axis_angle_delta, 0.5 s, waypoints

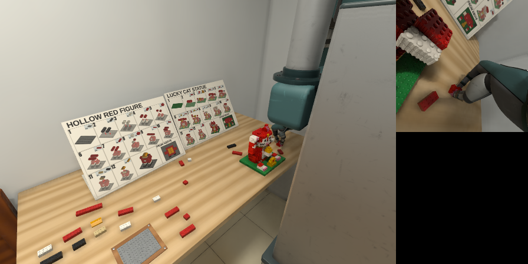R 431 377 26, 28 -12 -95, 38 92 0, 1, tips 15 34 125, 16 57 126, 6 44 70. Base. Camera -429 40 533, 59 66 -47, 74 -68 -3

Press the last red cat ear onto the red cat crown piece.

position: 0.1 0.0 -0.1; rotation: 0.27 0.54 -0.80 14.3; gripper: 0.1; thumb: 0.2 0.4 -0.1; index: 0.1 -0.4 -0.1; middle: 0.0 0.0 0.0
